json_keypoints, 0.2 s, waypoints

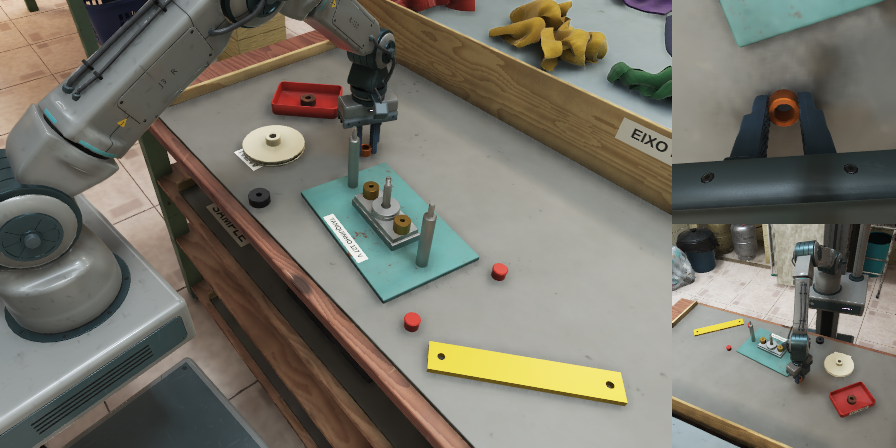R 670 -5 25, 0 0 -100, -88 47 0, 23. Base. Camera 15 -579 661, 50 51 -70, 71 -70 0
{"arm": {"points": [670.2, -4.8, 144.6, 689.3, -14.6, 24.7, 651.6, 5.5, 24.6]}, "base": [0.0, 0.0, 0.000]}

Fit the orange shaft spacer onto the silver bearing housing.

{"arm": {"points": [668.8, -6.2, 171.0, 678.1, -10.6, 51.0, 660.4, -1.2, 51.0]}}
